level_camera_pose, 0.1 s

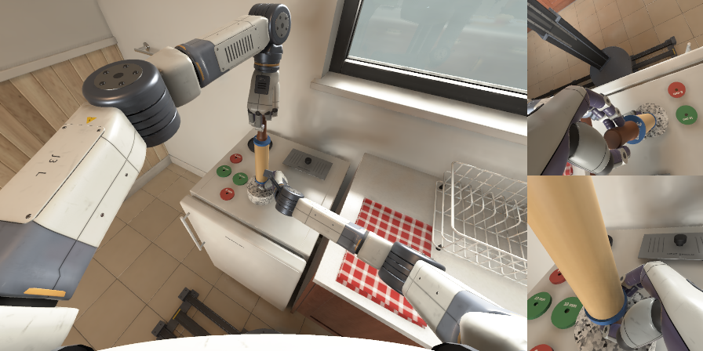R -3 643 516, -64 67 38, 51 0 86, 21, tips 15 27 124, 24 62 125, 6 64 125, -10 43 56, -22 42 51. L -8 347 515, 9 92 39, 22 -40 89, 27, tips 14 -26 124, 24 -66 125, 6 -70 126, -10 -43 56, -22 -41 51. Base. Head 0 49. Camera 715, 0 76 65, 100 0 0
R499661379436567538551500586021t500500500i500500500m500500500r500500500l500500500 L498587379509592539522460589027t500500500i500500500m500500500r500500500l500500500 B500500500 E500500

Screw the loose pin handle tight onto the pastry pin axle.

R499661379436567538551500586006t500516495i499492498m501495499r500499500l501499500 L498587379504592540511460591041t500508500i500490500m500492500r500500503l500500503
